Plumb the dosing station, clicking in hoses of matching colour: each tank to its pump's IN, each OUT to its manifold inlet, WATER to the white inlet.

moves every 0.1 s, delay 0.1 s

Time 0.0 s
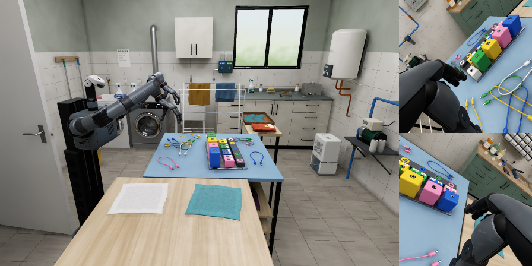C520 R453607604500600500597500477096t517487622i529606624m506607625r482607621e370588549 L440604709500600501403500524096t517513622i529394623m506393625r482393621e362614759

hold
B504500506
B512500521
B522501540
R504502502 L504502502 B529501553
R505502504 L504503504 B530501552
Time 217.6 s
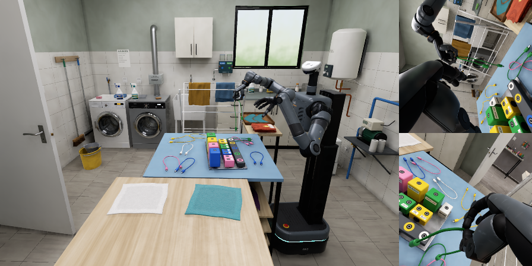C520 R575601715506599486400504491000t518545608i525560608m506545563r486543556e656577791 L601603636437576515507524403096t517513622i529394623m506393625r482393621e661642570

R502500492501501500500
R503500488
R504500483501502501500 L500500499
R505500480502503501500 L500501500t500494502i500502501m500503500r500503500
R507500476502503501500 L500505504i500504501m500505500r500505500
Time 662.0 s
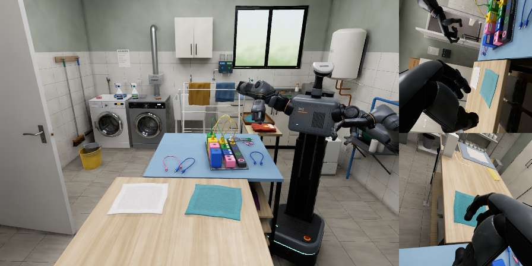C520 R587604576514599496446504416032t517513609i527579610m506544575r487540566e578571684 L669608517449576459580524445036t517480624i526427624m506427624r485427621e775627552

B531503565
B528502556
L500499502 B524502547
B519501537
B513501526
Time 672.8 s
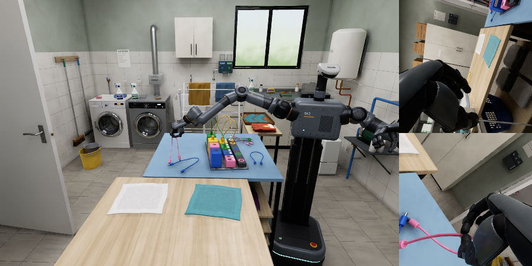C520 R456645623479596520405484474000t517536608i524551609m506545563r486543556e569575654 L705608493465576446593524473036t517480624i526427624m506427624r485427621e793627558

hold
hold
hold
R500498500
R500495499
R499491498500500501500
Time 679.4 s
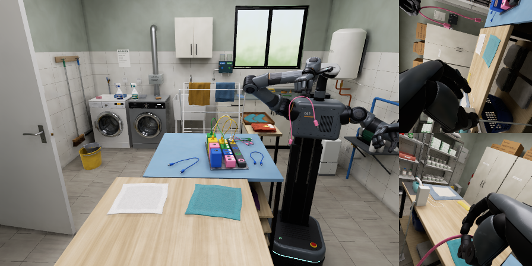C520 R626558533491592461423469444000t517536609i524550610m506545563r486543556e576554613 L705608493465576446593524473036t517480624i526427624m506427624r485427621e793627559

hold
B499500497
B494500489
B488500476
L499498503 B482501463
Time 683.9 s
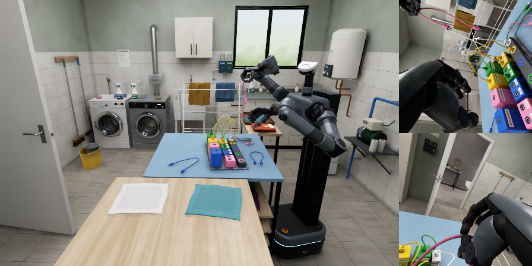C520 R577558675462592489414469541000t517536609i524550610m506545564r486543556e623554757 L581608587435576505522524405036t517480624i526427624m506427624r485427621e680627541

R502501491499499499500e503492496
R503502487e500493493
R503503482499498499500e495494489
R504503478499498499500e496491486
R504503473498498498500e497487483
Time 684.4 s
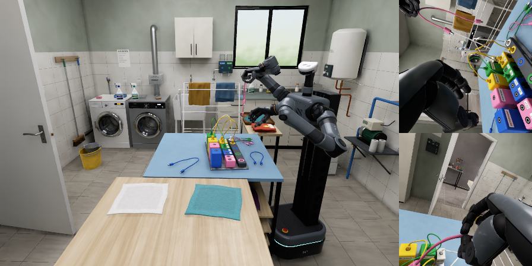C520 R579559669463592487413471540000t517536609i524550610m506545564r486543556e622550753 L581608587435576505522524405036t517480624i526427624m506427624r485427621e680627541

R505504469498497498500e494488479 L501501500t500501500i500499500m500499500r500499500
R507505464498496498500e490491475 L504505503500501500500
R507506460498496498500t501511494i499491493e489492470 L507511508500503500500t500502500i500498500m500498500r500498500
R507507456497496497500t501510495i499491494e489492466 L513521514500505500500
R507508453497496497500t501511494i499490493e489493464 L519530520500507500500t500502500i500498500m500498500r500498500
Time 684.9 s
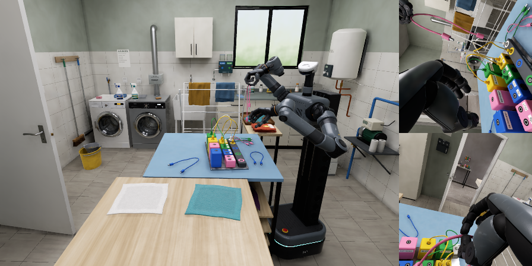C520 R582562651468593483410475536000t517536609i524550610m506545564r486543556e619545741 L582610589435576506520524405038t517481624i526426624m506426624r485425621e682629542

R508510454498496497500t502513493i499489492e490495464 L523535523500508500500m500498500
R508512457498496497500t502514492i499487490e492497465 L524537525500509500500t500502500i500498500m500498500r500498500
R507514461499496496500t503516491i499486489 L524538526500509500500t500502500m500498500
R505517465500497496500t503517490i499485488 L523537526500508499500
R504521470500497496500 L520535524500507499500
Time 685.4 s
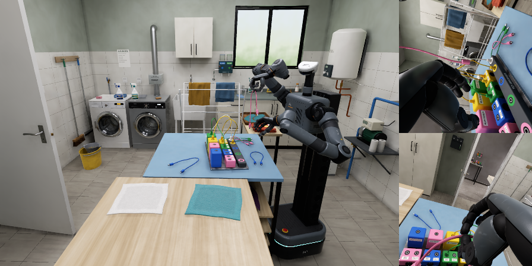C520 R587568627475594478406483530000t517536609i524550610m506545564r486543556e614542721 L594629602437576516505524403043t517483624i526423624m506423624r485423621e693640547

R504523474501498496500 L518533523500505500500
R503526478502498495500 L516530522500503500500
R503529482503498495500t502513493i499488491 L514526519
R501532487504499495500t502514492e496507484 L510519515500501499500
R500534491505499495500t501510495i499491494m500500499 L506512510
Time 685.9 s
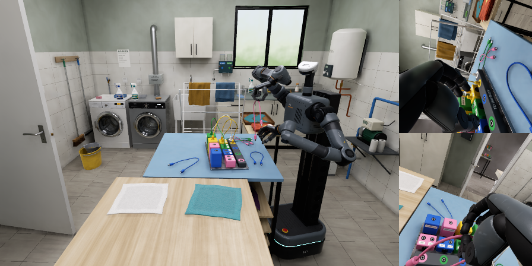C520 R589580614484597480404489526000t517536609i524550610m506545564r486543556e610546708 L603645613438576521498524403045t517484623i526423624m506422624r485423621e704647553

R500534494506499495500t501509495i499492494 L502506505
R500534496506500495500 L500502501
R500532498505500496500
R499530499505500496500
R499526500505500496500m500500501
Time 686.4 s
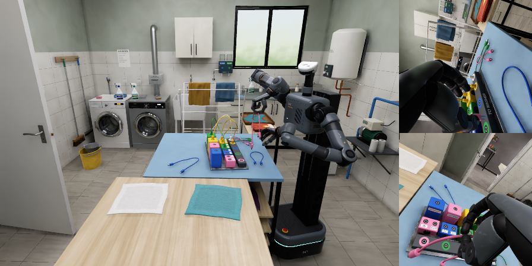C520 R589601610493599491403496524000t517536609i524550610m506545563r486543556e607551700 L605649617439576521497524403045t517484624i526423624m506422624r485423621e706648554

R500522500504500497500
R500518500503500498500e499504494
R500514499502500498500
R500510499502500498500
R500508500
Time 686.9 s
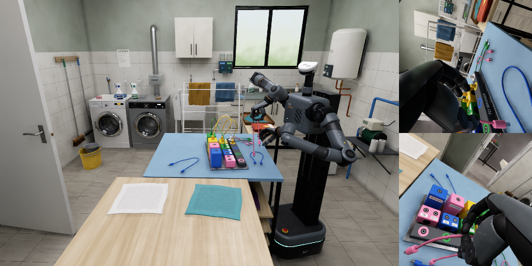C520 R589612610499600499403499524000t517536609i524550610m506545564r486543556e606555697 L605649617439576521497524403045t517484623i526423624m506422624r485423621e706648554

R500504501
hold
hold
hold
hold
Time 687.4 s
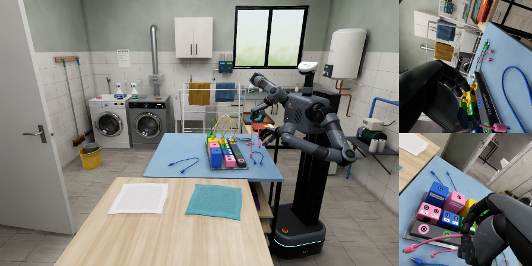C520 R589614610500600500403500524000t517536609i524550610m506545564r486543556e605556696 L605649617439576521497524403045t517484624i526423624m506422624r485423621e706648554

hold
R500500500
hold
hold
hold
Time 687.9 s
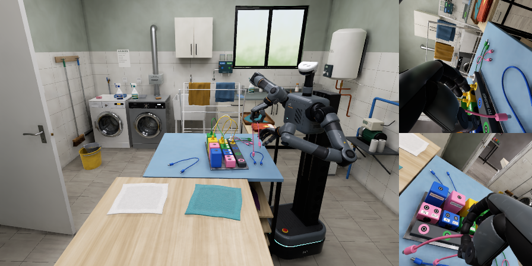C520 R589614610500600500403500524000t517536609i524550610m506545564r486543556e605556696 L605649617439576521497524403045t517484624i526423624m506422624r485423621e706648554

hold
hold
hold
hold
hold
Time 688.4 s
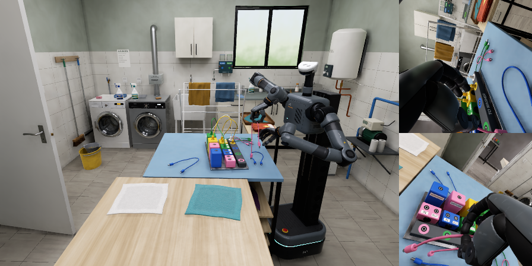C520 R589614610500600500403500524000t517536609i524550610m506545564r486543556e605556696 L605649617439576521497524403045t517484624i526423624m506422624r485423621e706648554

hold
hold
hold
hold
hold
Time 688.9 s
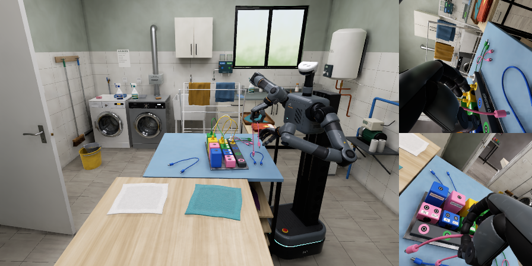C520 R589614610500600500403500524000t517536609i524550610m506545564r486543556e605556696 L605649617439576521497524403045t517484624i526423624m506422624r485423621e706648554

hold
hold
hold
hold
hold
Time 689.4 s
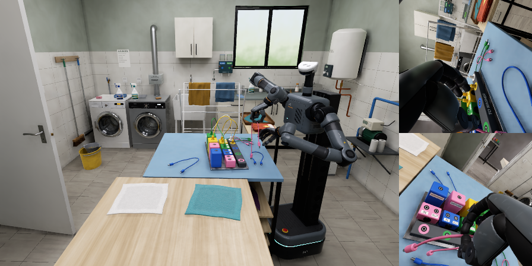C520 R589614610500600500403500524000t517536609i524550610m506545564r486543556e605556696 L605649617439576521497524403045t517484624i526423624m506422624r485423621e706648554

hold
hold
hold
hold
hold
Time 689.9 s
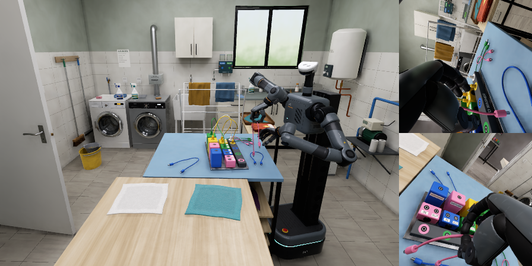C520 R589614610500600500403500524000t517536609i524550610m506545564r486543556e605556696 L605649617439576521497524403045t517484623i526423624m506422624r485423621e706648554

hold
hold
hold
hold
hold
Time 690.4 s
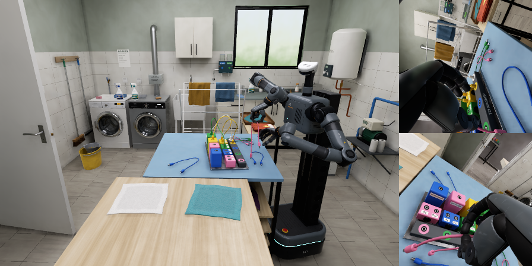C520 R589614610500600500403500524000t517536609i524550610m506545564r486543556e605556696 L605649617439576521497524403045t517484624i526423624m506422624r485423621e706648554

hold
hold
hold
hold
hold
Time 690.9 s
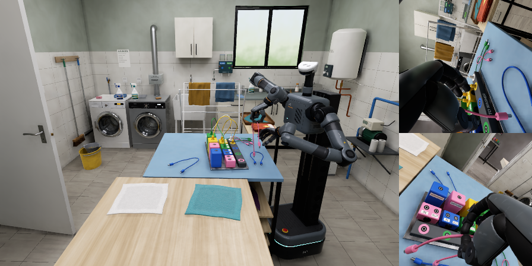C520 R589614610500600500403500524000t517536609i524550610m506545564r486543556e605556696 L605649617439576521497524403045t517484624i526423624m506422624r485423621e706648554

hold
hold
hold
hold
hold
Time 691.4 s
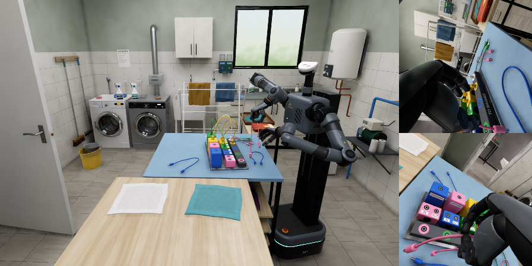C520 R589614610500600500403500524000t517536609i524550610m506545564r486543556e605556696 L605649617439576521497524403045t517484624i526423624m506422624r485423621e706648554

hold
hold
hold
hold
hold
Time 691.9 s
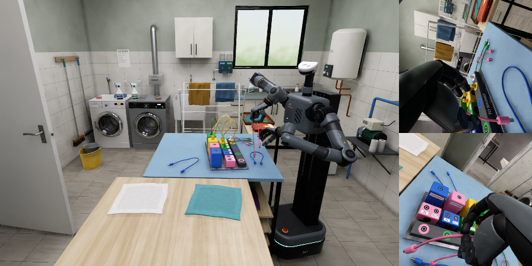C520 R589614610500600500403500524000t517536609i524550610m506545564r486543556e605556696 L605649617439576521497524403045t517484624i526423624m506422624r485423621e706648554

hold
hold
hold
hold
hold
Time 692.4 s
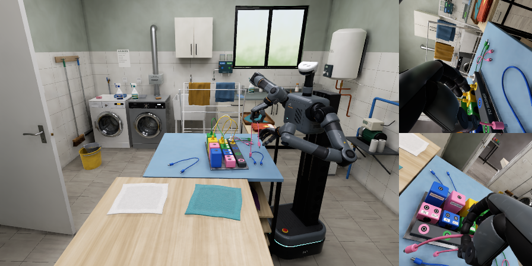C520 R589614610500600500403500524000t517536609i524550610m506545564r486543556e605556696 L605649617439576521497524403045t517484624i526423624m506422624r485423621e706648554

hold
hold
hold
hold
hold
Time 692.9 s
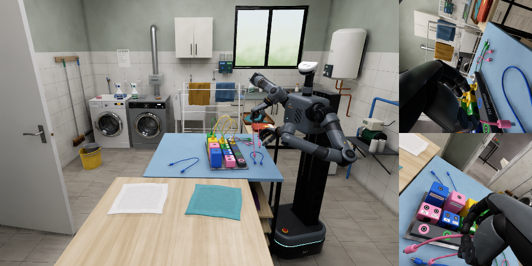C520 R589614610500600500403500524000t517536609i524550610m506545564r486543556e605556696 L605649617439576521497524403045t517484624i526423624m506422624r485423621e706648554

hold
hold
hold
hold
hold
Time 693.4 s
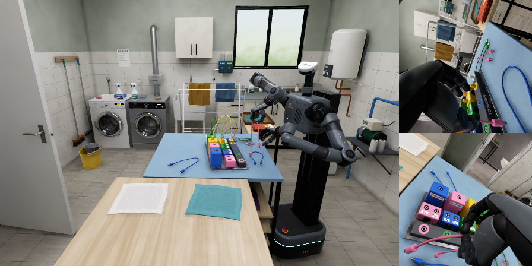C520 R589614610500600500403500524000t517536609i524550610m506545564r486543556e605556696 L605649617439576521497524403045t517484624i526423624m506422624r485423621e706648554

hold
hold
hold
hold
hold
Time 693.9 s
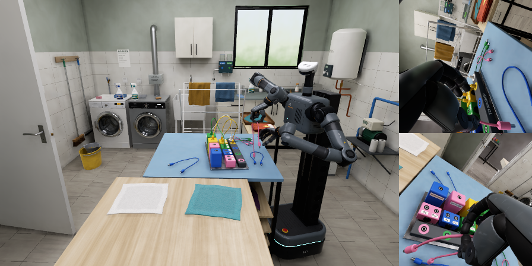C520 R589614610500600500403500524000t517536609i524550610m506545564r486543556e605556696 L605649617439576521497524403045t517484623i526423624m506422624r485423621e706648554

hold
hold
hold
hold
hold
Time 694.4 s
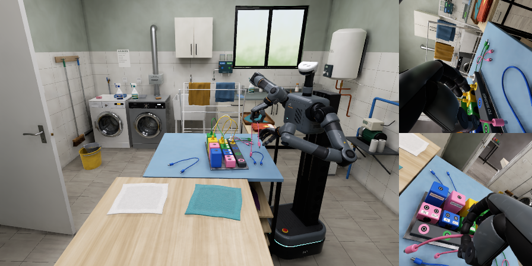C520 R589614610500600500403500524000t517536609i524550610m506545564r486543556e605556696 L605649617439576521497524403045t517484623i526423624m506422624r485423621e706648554

hold
hold
hold
hold
hold
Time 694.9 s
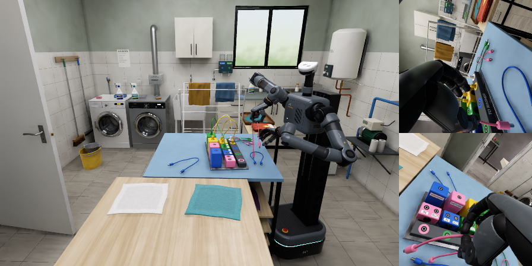C520 R589614610500600500403500524000t517536609i524550610m506545564r486543556e605556696 L605649617439576521497524403045t517484623i526423624m506422624r485423621e706648554

hold
hold
hold
hold
hold
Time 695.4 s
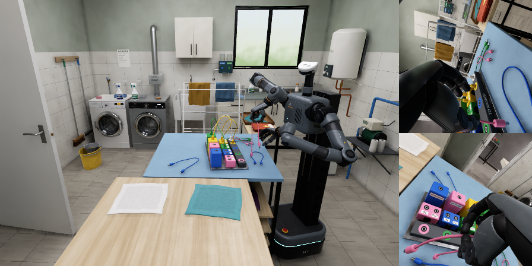C520 R589614610500600500403500524000t517536609i524550610m506545564r486543556e605556696 L605649617439576521497524403045t517484623i526423624m506422624r485423621e706648554

hold
hold
L497514500496500502500
L494528499492500503500
L492533498491500503500
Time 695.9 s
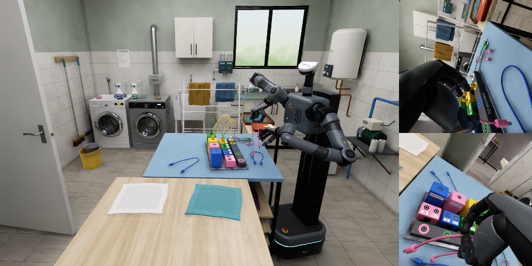C520 R589614610500600500403500524000t517536609i524550610m506545564r486543556e605556696 L605652617438576519497522403045t517484623i526423624m506422624r485423621e706648554

L491531498491501503500e500505505
L488525499493500503500e494506505
L485517499496500502500t500497500i500502500m500503500r500502500
L482511498t500496500i500501500m500501500r500503500
L481506498t501489499i500505500m500502500r500505500
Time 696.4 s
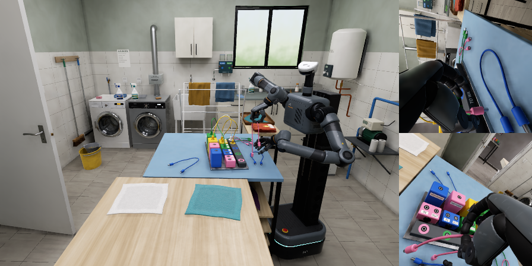C520 R589614610500600500403500524000t517536609i524550610m506545564r486543556e605556696 L599666615434575510495509400044t517483624i526423624m506423624r485423621e704650556

L485502499t500496500m500504500
L491500500t500497500i500504500m500505500r500504500
L496499500t499499500i500504500m500505500r500504500
Li500501500m500501500
L500500500t501488498i500506499m500503499r500504500
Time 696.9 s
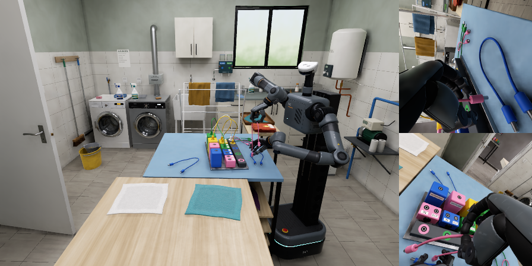C520 R589614610500600500403500524000t517536609i524550610m506545564r486543556e605556696 L592668615434575509495508400031t517476623i526429624m506429624r485429621e698651556

Lt501500500i500500501m500501500r500501500
Lt501492498i500505499m500504499r500504500
Lt499505501i500499500m500501500r500499500
Li500499500
Lm500499501
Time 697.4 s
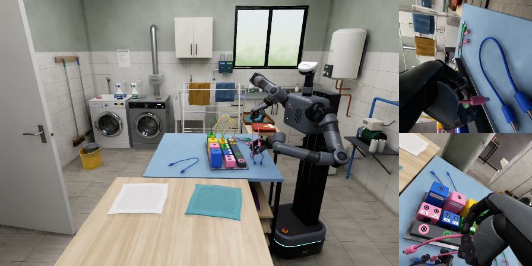C520 R589614610500600500403500524000t517536609i524550610m506545564r486543556e605556696 L592668615434575509495508400021t518470622i525433624m506432624r486433621e698651556

hold
hold
Lt500501500
hold
hold
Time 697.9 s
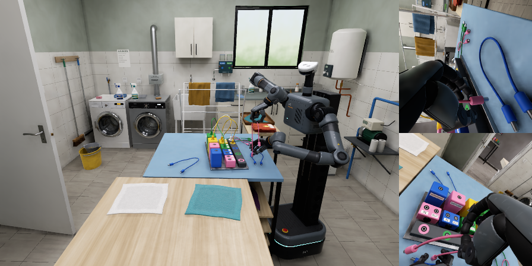C520 R589614610500600500403500524000t517536609i524550610m506545564r486543556e605556696 L592668615434575510495508400027t517475623i526431624m506431625r485431621e698651556

L499499501t500498500m500501500r500503500
Lt501493499i500503499m500502499r500505500
L499500501t500496500i500504500m500505500r500504500
Lt500497500m500505500r500504500
Lt500498501i500503501r500504500
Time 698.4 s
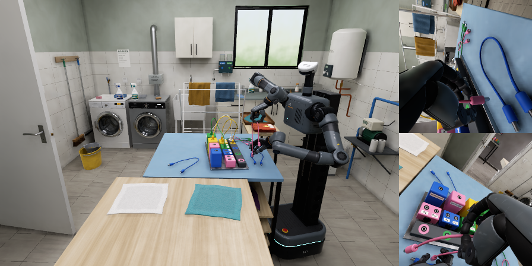C520 R589614610500600500403500524000t517536609i524550610m506545564r486543556e605556696 L592668615434575509495508400021t517471623i525433624m506433624r486435621e697651556

Lt500497500i500504500m500505500r500504500
Lt500496500i500505500m500505500r500504500
Lt500496500i499505500m500505500r500504500
Lt500496500i500505500m500505500r500504500
Lt500496500i500505500m500505500r500504500
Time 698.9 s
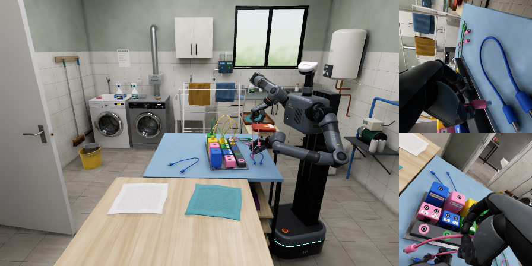C520 R589614610500600500403500524000t517536609i524550610m506545564r486543556e605556696 L591668615434575509495508400010t517467623i525439625m506441625r486441621e697651556

Lt500496500i499505500m500505500r500504500
Lt500496500i500505500m500505500r500505500
Lt500495500i499506500m500506500r500505500
Lt500494500i499506500m500506500r500505500
Lt500493499i499506498m500506499r500505500
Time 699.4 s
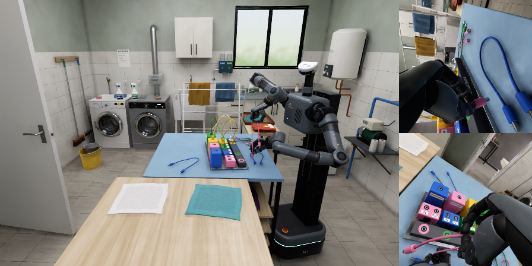C520 R589614610500600500403500524000t517536609i524550610m506545564r486543556e605556696 L591668615434575509495508400000t517463624i524446625m506447625r487448621e697651556

Lt500491499
Lt501491498i500503499
Lt502483495i500506498m500507497
Lt503476491i499510496m500510495
Lt503474490i499512495
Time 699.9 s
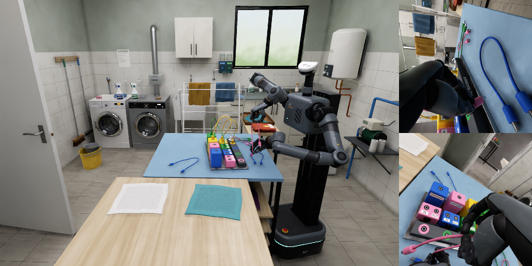C520 R589614610500600500403500524000t517536609i524550610m506545564r486543556e605556696 L591668615434575509495508400000t516462625i524452624m506449627r487452621e697651556

hold
hold
hold
hold
hold
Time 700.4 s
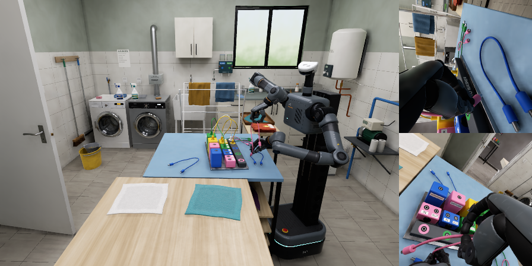C520 R589614610500600500403500524000t517536609i524550610m506545564r486543556e605556696 L591668615434575509495508400000t516461625i524453624m506449626r487453621e697651556

Lt503484494i500504498m500504497r500495501
Lt502501497i501490501m500492498r499487501
Lt501514499i501484501m500485498r498483500
Lt501517499i502480500m500483499r498481500
Lt500516501m500486500r499489499
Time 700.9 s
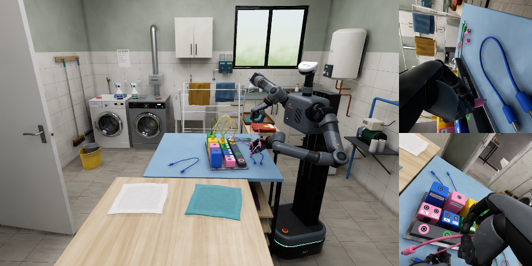C520 R589614610500600500403500524000t517536609i524550610m506545564r486543556e605556696 L591668615434575509495508400002t517463623i524445625m506442625r486441622e697651556

Lt500507500m500494500r499494500
Lt500502500
hold
hold
hold
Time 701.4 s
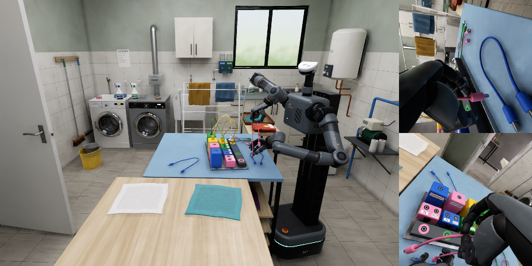C520 R589614610500600500403500524000t517536609i524550610m506545564r486543556e605556696 L591668615434575509495508400031t517477623i526430625m506429624r485430621e697651556

L499500500
L497500500
hold
hold
hold
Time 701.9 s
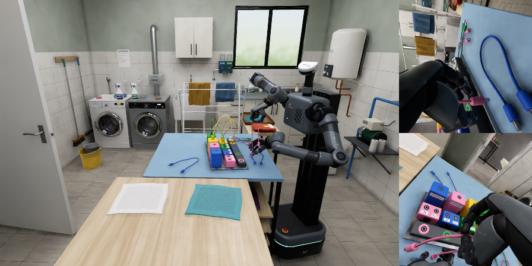C520 R589614610500600500403500524000t517536609i524550610m506545564r486543556e605556696 L591668615434575509495508400031t517477623i526430625m506430624r485430621e696651556

hold
hold
hold
hold
hold
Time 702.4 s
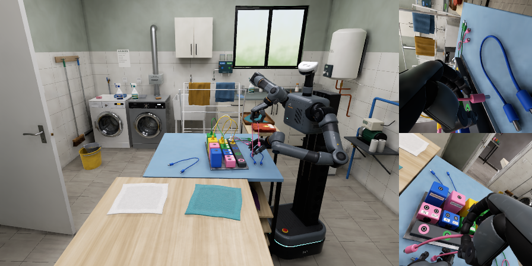C520 R589614610500600500403500524000t517536609i524550610m506545564r486543556e605556696 L591668615434575509495508400031t517477623i526430625m506430624r485430621e696651556

hold
hold
hold
hold
hold
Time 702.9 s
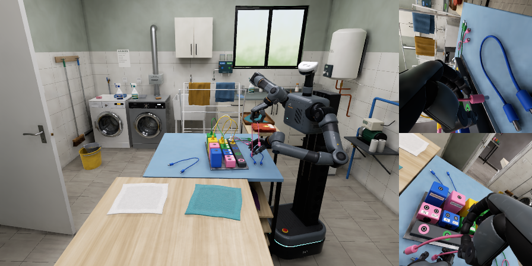C520 R589614610500600500403500524000t517536609i524550610m506545564r486543556e605556696 L591668615434575509495508400031t517477623i526430625m506430624r485430621e696651556

hold
hold
hold
hold
hold
